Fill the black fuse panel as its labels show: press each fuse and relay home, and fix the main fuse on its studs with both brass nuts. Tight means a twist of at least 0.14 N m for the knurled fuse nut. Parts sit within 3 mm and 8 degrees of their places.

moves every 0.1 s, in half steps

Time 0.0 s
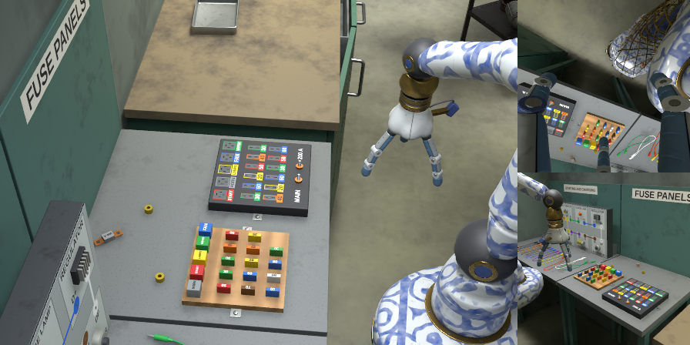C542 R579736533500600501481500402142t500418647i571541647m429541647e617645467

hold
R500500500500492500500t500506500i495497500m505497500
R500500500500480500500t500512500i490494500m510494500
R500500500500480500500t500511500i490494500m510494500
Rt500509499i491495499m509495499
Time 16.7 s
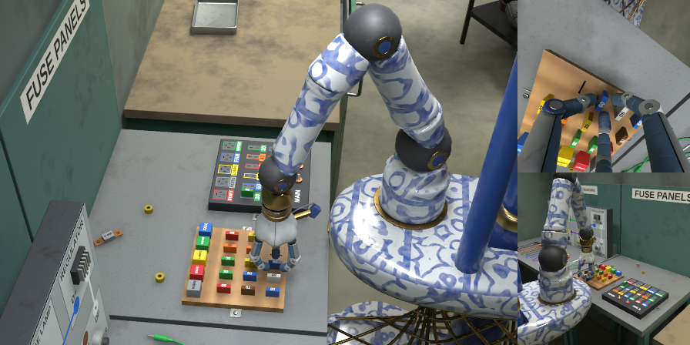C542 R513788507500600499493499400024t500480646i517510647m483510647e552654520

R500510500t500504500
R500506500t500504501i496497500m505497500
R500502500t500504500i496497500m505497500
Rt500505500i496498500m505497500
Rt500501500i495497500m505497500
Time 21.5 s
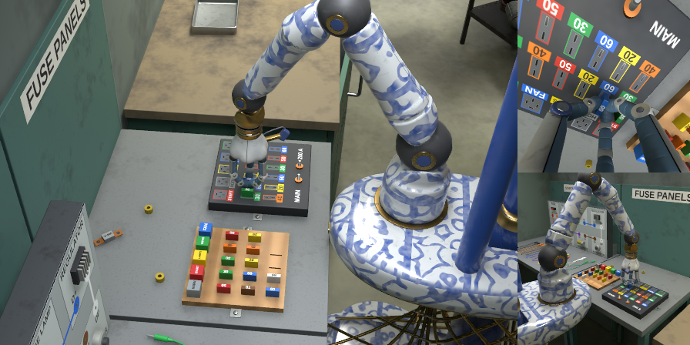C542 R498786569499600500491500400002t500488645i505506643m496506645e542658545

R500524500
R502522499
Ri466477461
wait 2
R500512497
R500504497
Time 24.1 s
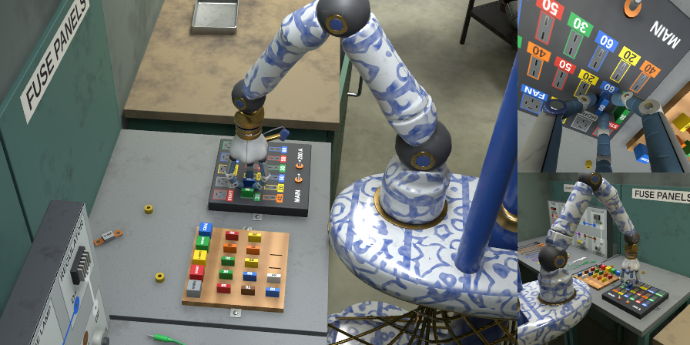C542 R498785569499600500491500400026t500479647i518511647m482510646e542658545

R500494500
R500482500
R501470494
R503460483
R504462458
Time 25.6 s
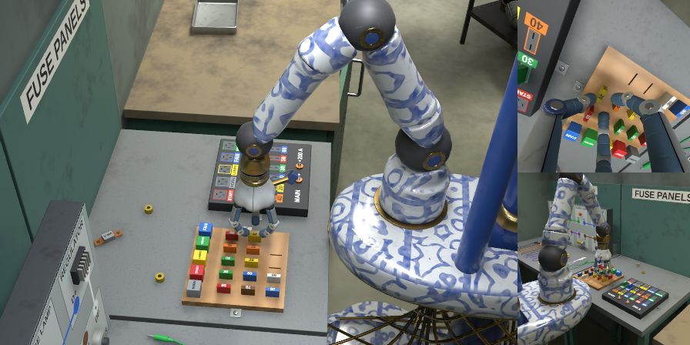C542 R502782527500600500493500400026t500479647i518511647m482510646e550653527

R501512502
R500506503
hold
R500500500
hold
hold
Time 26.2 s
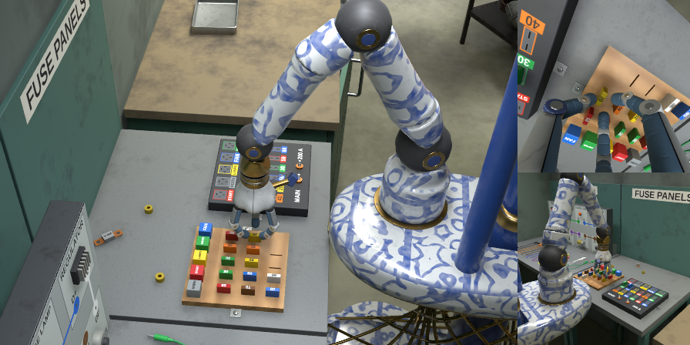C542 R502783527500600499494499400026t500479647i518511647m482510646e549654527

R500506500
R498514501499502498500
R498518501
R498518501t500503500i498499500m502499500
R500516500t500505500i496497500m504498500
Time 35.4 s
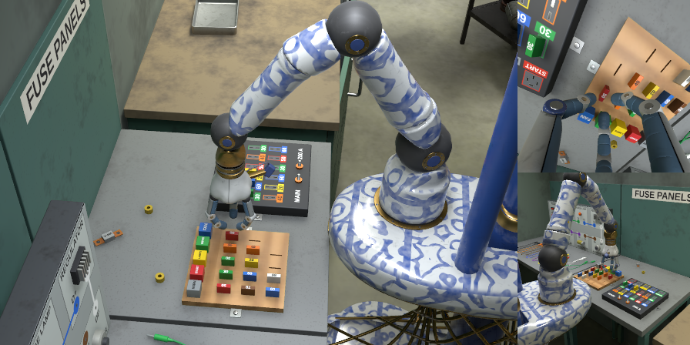C542 R490780529500600499493499400026t500479647i518511647m482511646e545656527

R497526490
R500518497
R501510502
R500506503
hold
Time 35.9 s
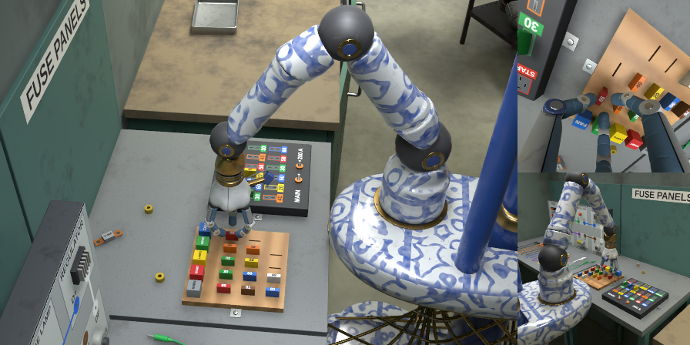C542 R489783528500600499493499400026t500479647i518511647m481511646e542658527

R500500500
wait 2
R500506500
R500514500
R500518500502498499500
R500518500t500503500i498498500m502499500
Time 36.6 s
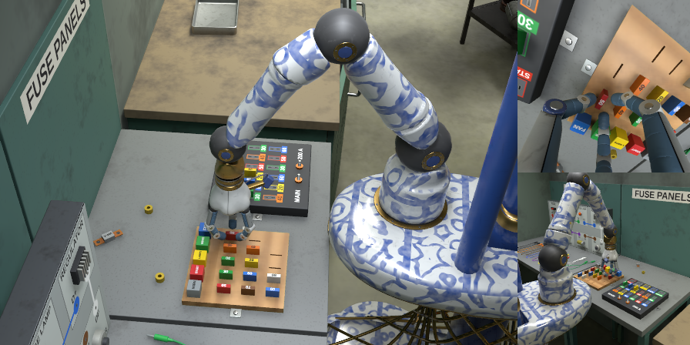C542 R489786528501600499494500400026t500479647i518511647m481511646e540660526

R500514500500500500500t500505500i496497500m504498500
R501510502t500505500
R500506500t500505500i495498500m504498500
R500502500t500505500i495498500m504498500
Rt500505500i495498500m504498500
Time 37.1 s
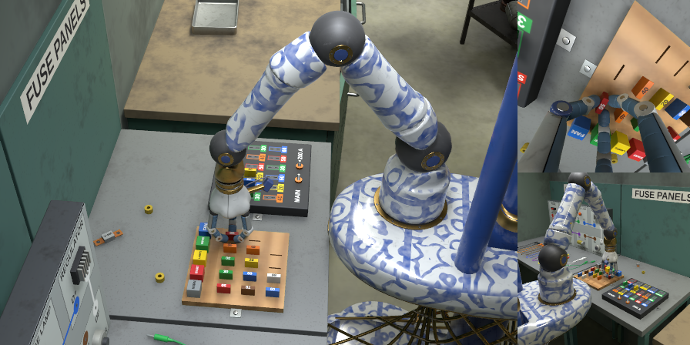C542 R489788528501600499493499400014t500486647i512508647m486509647e538661526

Rt500500499i499499500m501499500
Rt500515492i483489489m516489490
R500498500t500528481i468480471m531481473
R500488500t500537471i462476457m538477459
R500474500i468477463m532478465
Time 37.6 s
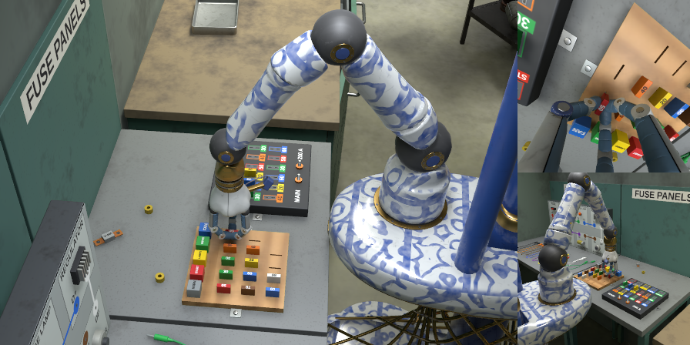C542 R489787528501600499493499400003t500488645i504507643m494507643e539660526

R500452503t500535473i467477461m533478464
R501438509t500534474i467477462e541472503
R505440528e540474508
R509454550
R514474578
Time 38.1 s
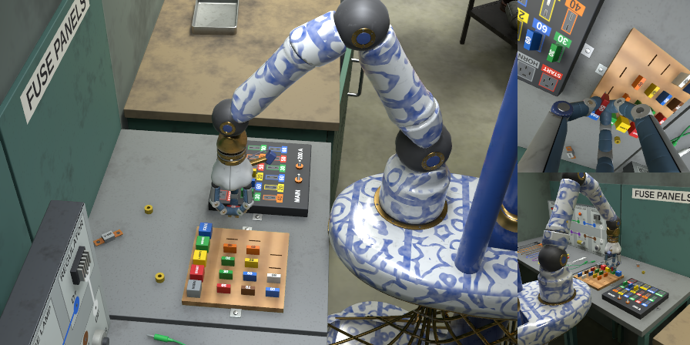C542 R491773536500600499493499400003t500489645i504507643m494507643e548654529

R519490599
R519500609
R518500612
R520500614
R520500614
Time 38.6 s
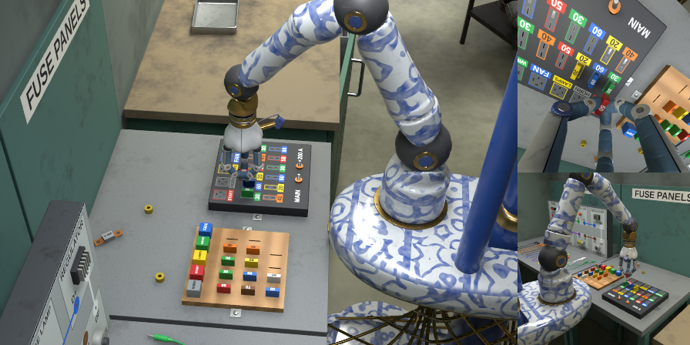C542 R496773566501600499493499400003t500489645i504507643m494507643e549654540

R519502609501502502500
R519506602
R515520576e479516529
R509532547
R502532520
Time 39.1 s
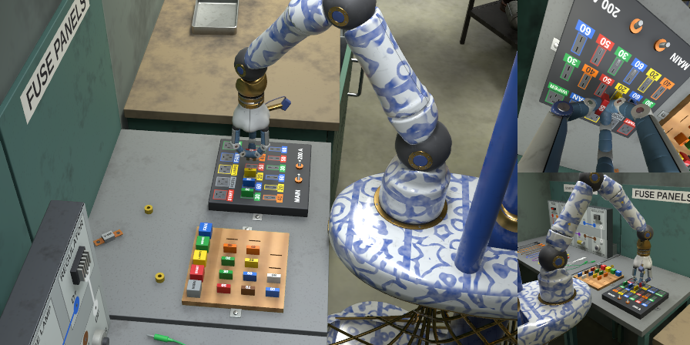C542 R500778586500600499493499400003t500489645i504507643m494507643e545657550

R501524504
R500516500
R500510500
hold
hold
hold
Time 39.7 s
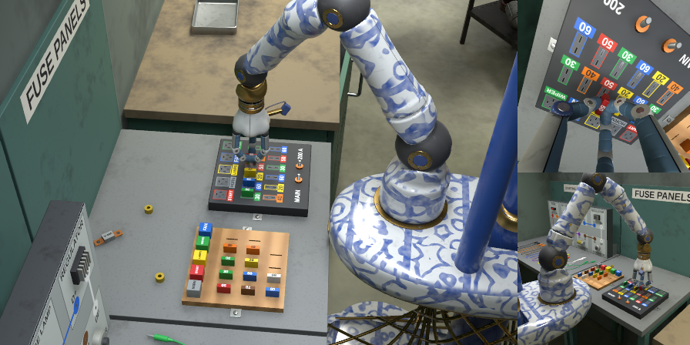C542 R500781586500600499492499400003t500489645i504507643m494507643e543659552

R500504500502498499500
R503508500503496498500
R503508500
R500508500
R500506500
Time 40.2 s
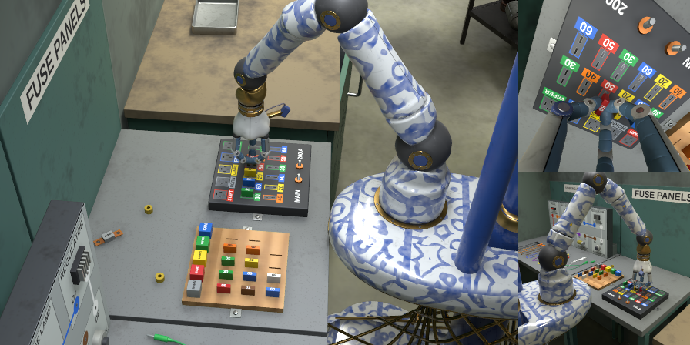C542 R500783586501600501494501400003t500489645i504507643m494507643e542659551

R500504500
hold
hold
R500498500
R500492500
R500492500
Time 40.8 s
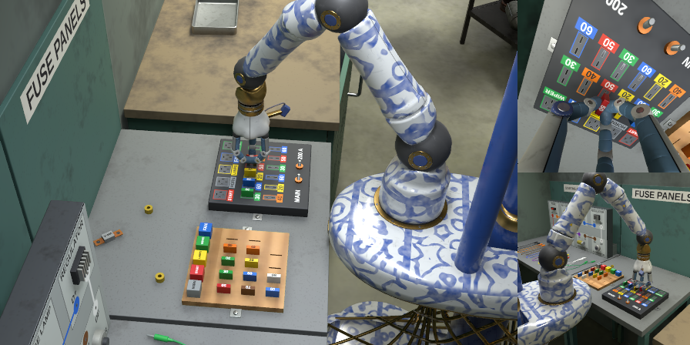C542 R500782586501600501494501400003t500489645i504507643m494507643e542659551

R501494502
hold
hold
hold
R500500500500500503500
hold
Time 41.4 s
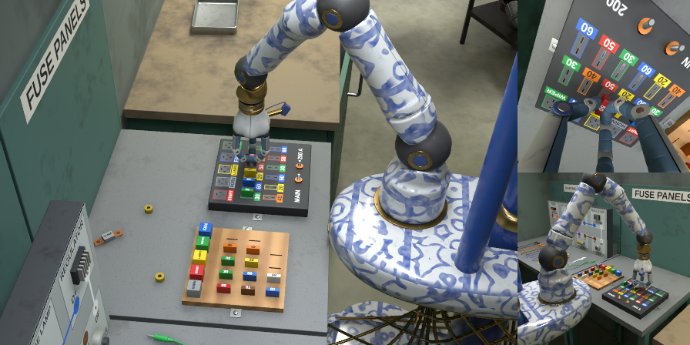C542 R500782587500600501494501400003t500489645i504507643m494507643e543659551

R500502500500502503500
R500506500
R502506499
R502504499
R500504500
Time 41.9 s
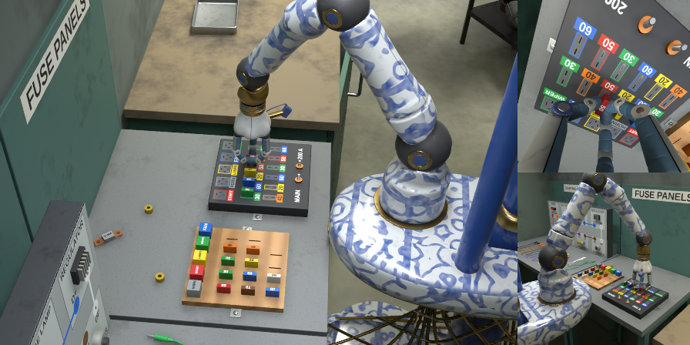C542 R500783587499600501493501400003t500489645i504507643m494507643e543659552

hold
hold
hold
R500508500
R500514500
R500520500
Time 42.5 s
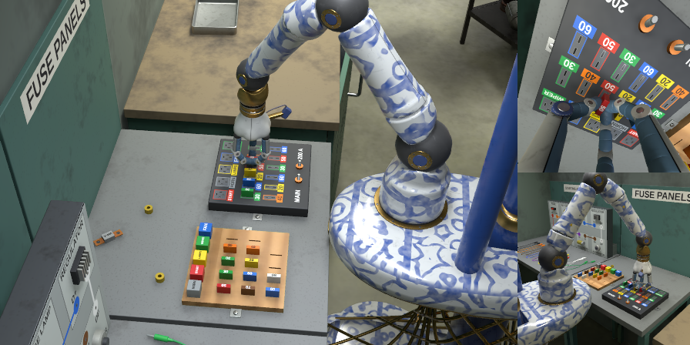C542 R500784587499600501493501400003t500489645i504507643m495507643e542660552

R500524500
R500526500
R500528500
R500522500
hold
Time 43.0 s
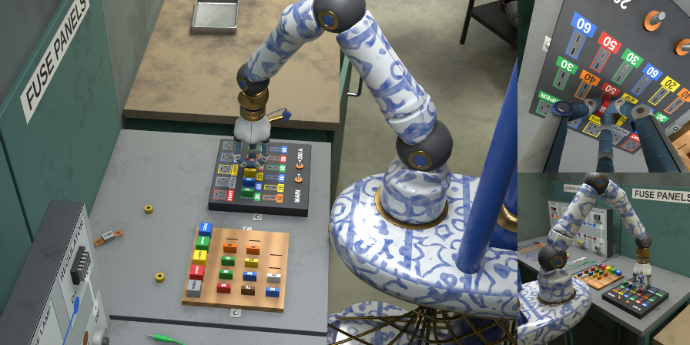C542 R500786587499600501494501400003t500490644i504508643m495508642e540661553

R500522500
hold
R502512499
R502504499
R502500499
R500498500
hold
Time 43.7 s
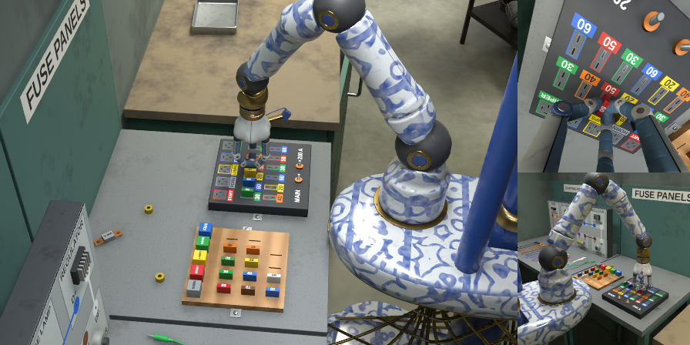C542 R500786587499600501493501400003t500490644i504508643m495508643e541660553

hold
Rt500518490i481485484m519486485
Rt500500499i499500500m501500500
Rt500499500i501500500m499500500
Rt500499500i501501500m499501500
R500500500t500499499i501500499m499500499
Rt500498499i501501499m499501499
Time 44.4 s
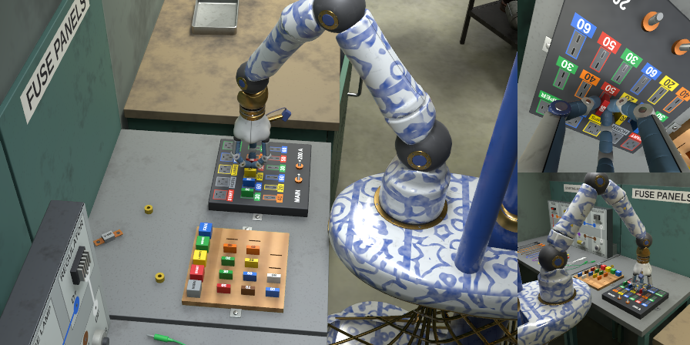C542 R500785587499600501493501400009t500486645i507510644m492510644e541660553

Rt500494500i508502501m494501501
Rt500492501i509502501m492501502
Rt500495502i509501502m492501503
Ri506500501m494501502
Ri504500501
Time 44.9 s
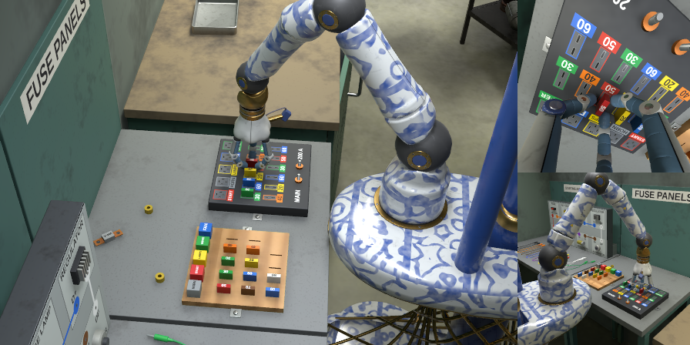C542 R500785587499600501493501400024t500479646i517511646m483511646e541660553

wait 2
Rt500499500
R500494500
R500484500
R499472496
R499462488
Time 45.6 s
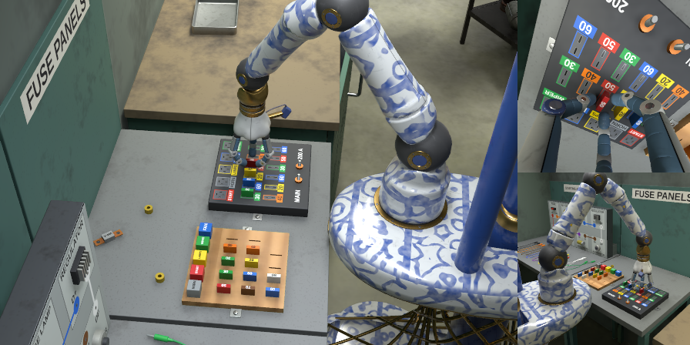C542 R500782586499600501493501400026t500478646i518511646m482511646e543659552

R494462467
R490468438
R487480416
R485490403499500498500e508490453
R483498400e502496454
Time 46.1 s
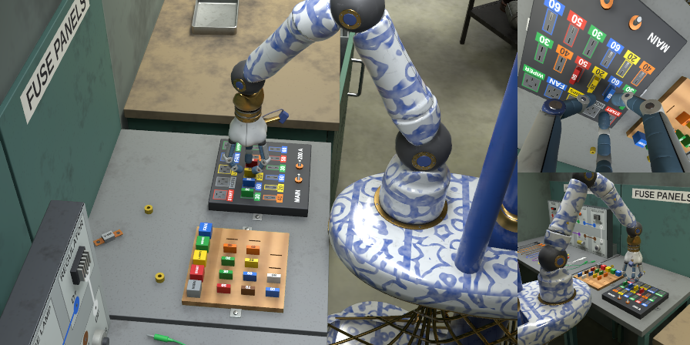C542 R497775569499600501493501400026t500478646i518511646m482511646e548654542

R483500397e501498457
R483500397
R483500397497500500500
R483500397
R483500400
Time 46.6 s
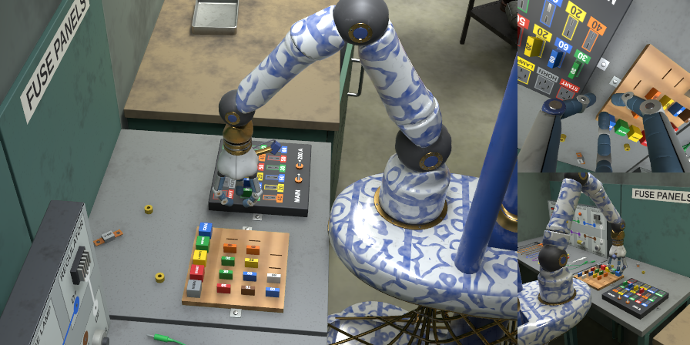C542 R492775542500600500493500400026t500478646i518511646m482511646e548654531

R483502400
R484508406499500498500
R487518423
R492528454
R497528478
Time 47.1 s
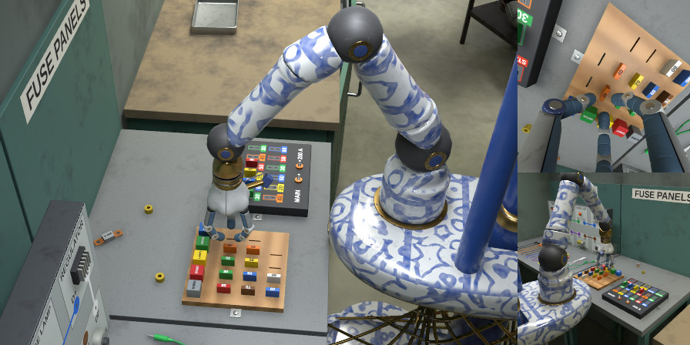C542 R489779520501600500493500400026t500478646i518511646m482511646e544657523

R500524493
R502516499
R500510500
R500506500
hold
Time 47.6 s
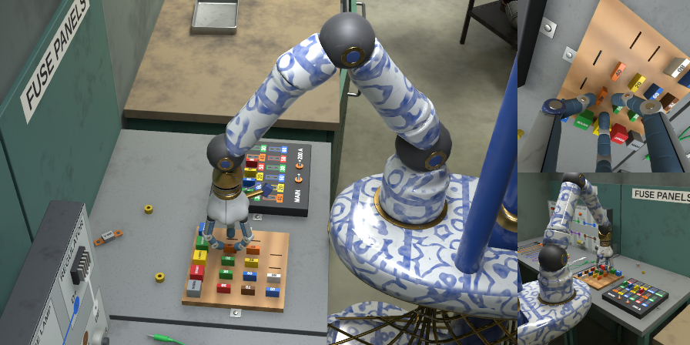C542 R489783519501600499493499400026t500478646i518511646m482511646e542659522

hold
hold
R498506501e497504495
R498514501498500501500e491508494
R498518501
R501520502t500502500i499499500m501499500
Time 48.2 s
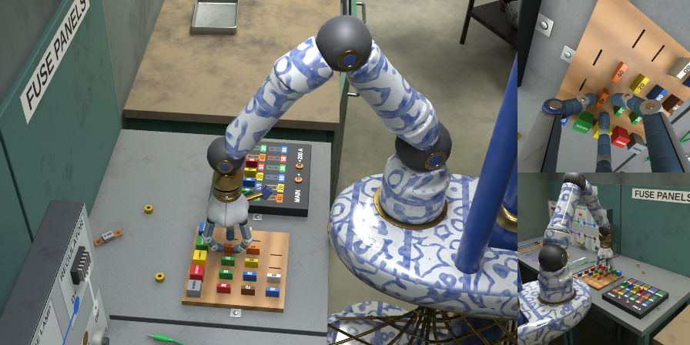C542 R488786519500600499493499400026t500478646i518511646m482511646e540660521

R500516500t500504500i497498500m503498500
R500512500t500504500
Rt500504500i497498500m503498500
Rt500504500i497498500m503498500
Rt500504500i497498500m503498500
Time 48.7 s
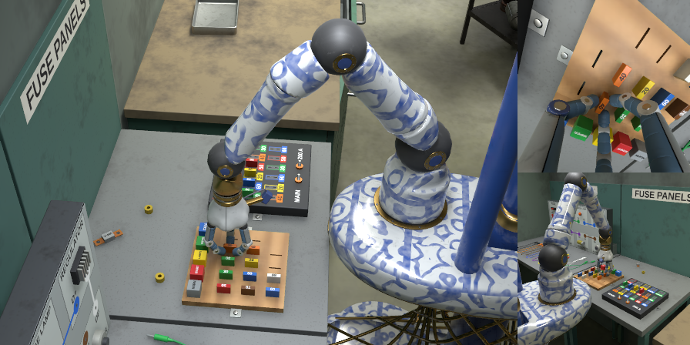C542 R488789519500600499493499400017t500484646i515509646m486509646e538662521

Rt500504500i497498500m503498500
Rt500499500i497498500m504497500
R500498500t500499500i496497500m499500500
R500490500i496497500
R500476500i496497500
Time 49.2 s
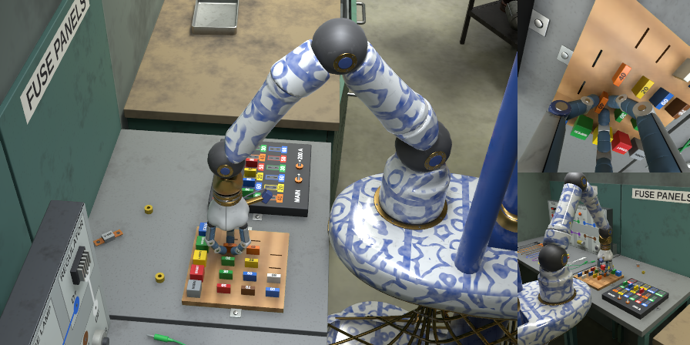C542 R488788519500600499493499400013t500484647i511507647m487508647e539661521

R500456503t500508496i492495495m509494495
R500440507t500523487i476485480m527484481
R505442524t500534476i465479463m538478464
R509452543t500535473i465477460m535478462
R510472569
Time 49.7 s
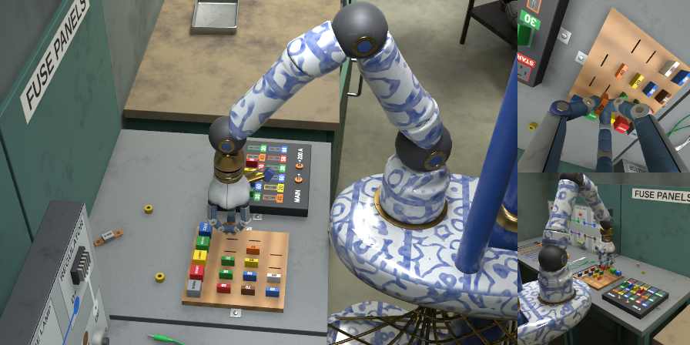C542 R489774524500600499493498400002t500487645i505506644m495506643e548655525

R513488591
R516498602t500533475
R517500606i466477461
R518500608e499500533
R518500608
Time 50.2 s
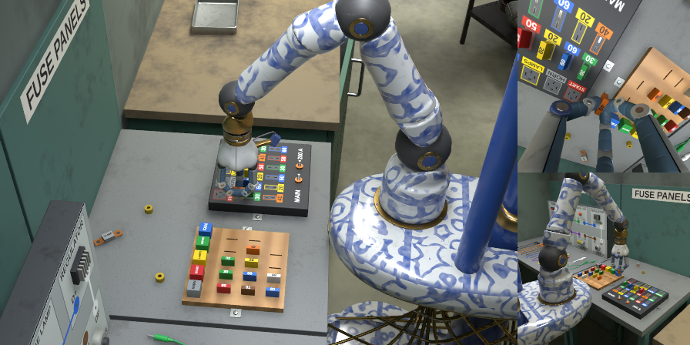C542 R493773551500600498493498400002t500488645i504506644m495506643e549653535

R518500608
R518498608
R516498609
R517500606
R516504602
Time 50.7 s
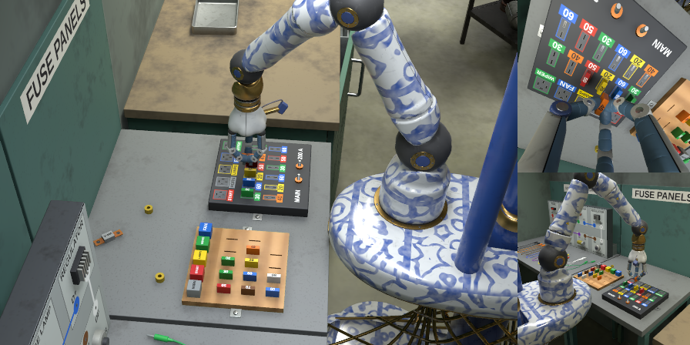C542 R498773580500600498493498400002t500488645i504506644m495506643e548655547

R514510593
R510520566
R505530538
R502530516
R501524504
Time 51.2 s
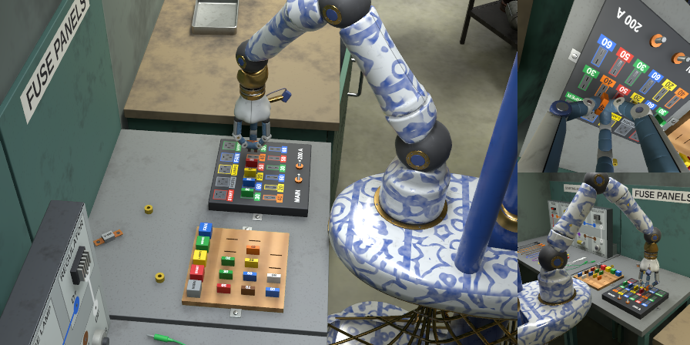C542 R501779595500600499493499400002t500488645i504506644m495506643e543660556

R502516499
R500508500e491504494
hold
R499500498
hold
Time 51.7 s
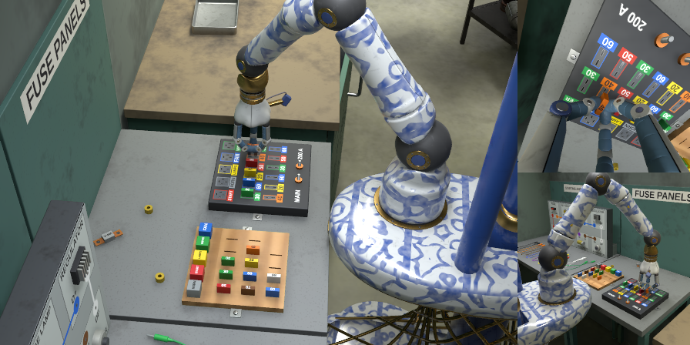C542 R501781595500600499493499400002t500488645i504506644m495506643e541661555

hold
R502502499
R502504499499502498500
R500506500
R500508500
R500506500
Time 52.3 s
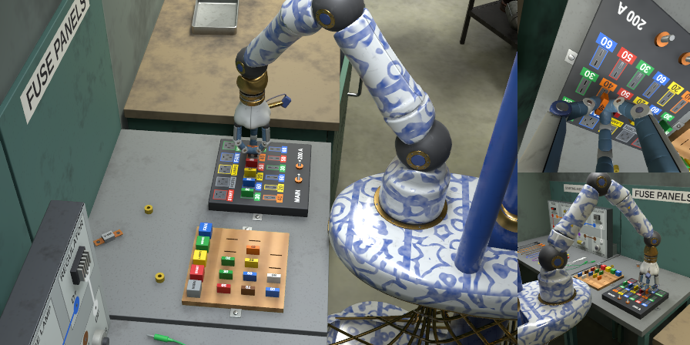C542 R501782595501600499492499400002t500488645i504506644m495506643e541661556

R500504500
hold
hold
R499508498
R499514498
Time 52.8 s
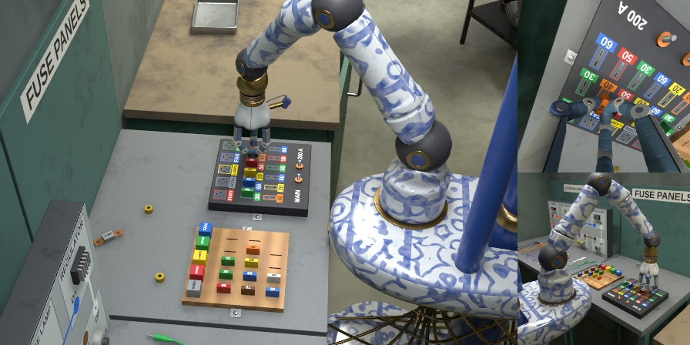C542 R501783595501600499492499400002t500488645i504506643m495506643e540662556

R499520498
R500524500
R502526499
R499524498499500498500
R500522497
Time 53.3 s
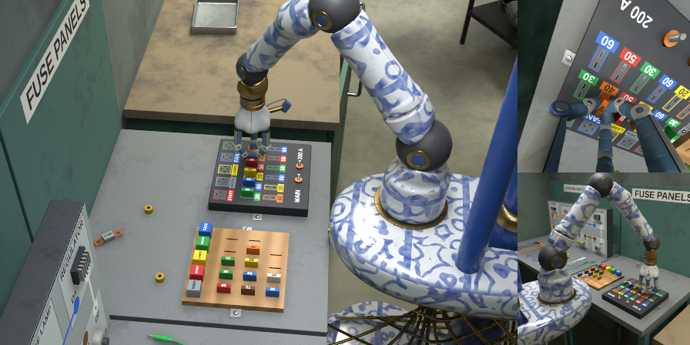C542 R501786595501600499492499400002t500488644i504506643m495506643e539663557

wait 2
R500520497
R500512497
R500504497
R500500497
R500498497
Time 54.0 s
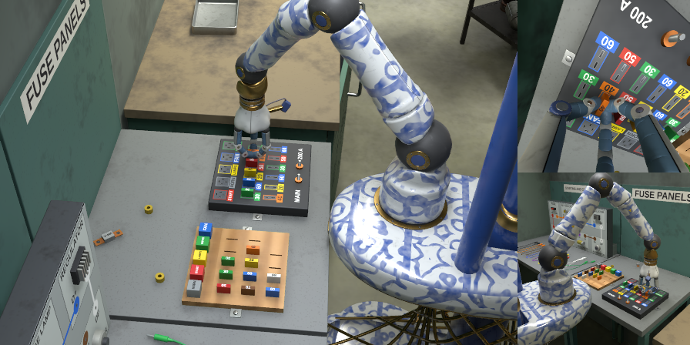C542 R501785595501600499492499400002t500488644i504506644m495506643e539663557

hold
R500498497
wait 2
Rt500518489i480486483m520487484
Rt500501500i499500500m501500500
Rt500499500i501500500m499500500
Rt500499500i501501500m499501500
Rt500499499i501501499m499501499
Rt500499499i501501499m499501499
R500500500t500495500i508503501m494503501
